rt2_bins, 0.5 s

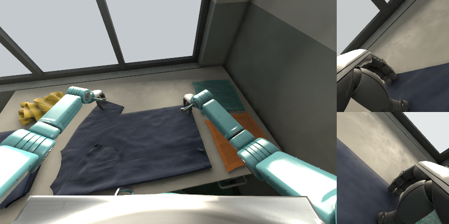R 587 -111 769, 0 0 -100, 98 19 0, 45, tips 15 17 124, 21 77 126, 4 77 125. L 616 393 770, -1 0 -100, -98 -19 1, 45, tips 15 -17 124, 21 -77 125, 4 -77 125. Base. Head 0 55. Camera 130 0 1383, 57 0 -82, 0 -100 0

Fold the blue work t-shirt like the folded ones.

0 128 128 124 128 128 128 134 128 128 128 128 128 128 128 128 128 128 128 125 128 128 128 134 128 128 128 128 128 128 128 128 128 128 128 128 128 128
